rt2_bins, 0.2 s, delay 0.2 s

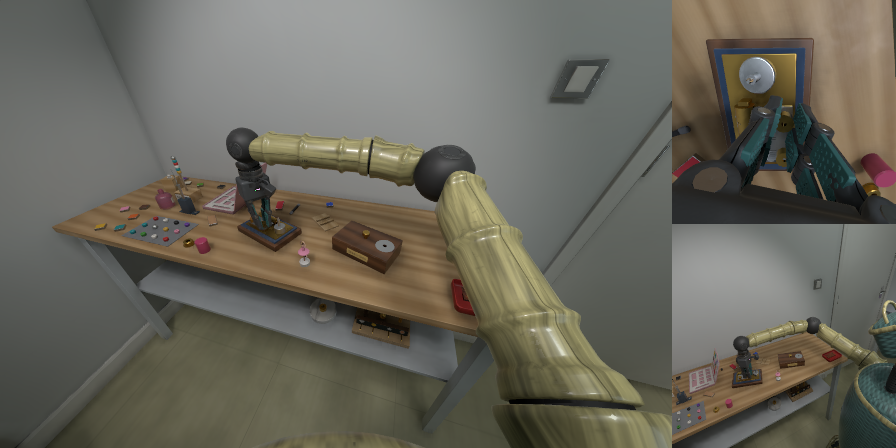R 735 214 73, 0 0 -100, -58 82 -1, 17. Head -2 35. Camera 138 -3 467, 82 -2 -57, -3 -100 0

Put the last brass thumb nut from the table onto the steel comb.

0 127 127 128 128 128 128 230 128 128
